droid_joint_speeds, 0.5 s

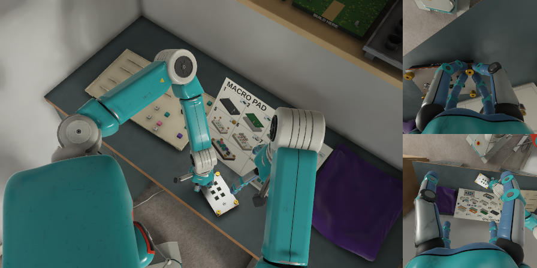R joints 122 17 -60 52 109 -115 -21, 419 35 559, 0 0 -100, -1 100 0, 126, tips 0 -73 123, 72 0 123, 0 72 123, -72 0 123. L joints 83 52 -122 113 -111 43 -130, 354 256 39, 0 0 -100, -82 58 0, 17, tips 0 15 123, 15 0 123, 0 -15 124, -15 0 123. Torso joints 475. Base. Camera 194 -184 1245, 15 46 -88, 97 -25 4

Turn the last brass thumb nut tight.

[0.01, 0.00, 0.00, -0.01, 0.00, 0.00, -0.01, 0.00, 0.000, 0.000, 0.000, 0.000, 0.000, 0.000, 0.000, 0.000, 0.000, 0.000, 0.000, 0.000, -0.26, 0.11, 0.35, 0.01, -0.04, 0.26, 2.12, 0.83, 0.000, 0.003, 0.000, 0.002, 0.000, 0.000, 0.000, -0.004, -0.002, -0.002, 0.000, 0.000, -0.002, 0.000, 0.000, 0.000]
